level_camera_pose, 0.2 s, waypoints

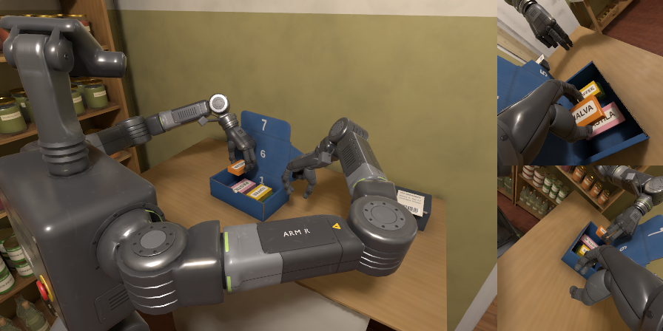R 146 465 674, 0 100 0, -84 0 55, 32, tips 15 23 124, 24 70 125, 6 70 125, -10 41 66, -21 39 60. L -23 487 866, 0 100 -1, -78 1 63, 45, tips 15 -15 124, 24 -75 125, 7 -74 125, -10 -42 56, -22 -42 51. Base. Camera 1469, 0 49 87, 100 -1 0
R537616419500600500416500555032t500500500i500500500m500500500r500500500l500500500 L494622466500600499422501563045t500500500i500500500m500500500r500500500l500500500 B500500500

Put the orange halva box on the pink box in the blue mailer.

Rm499500500 L494628467500600500422500562030t501485498i499506499m500508498l501500500
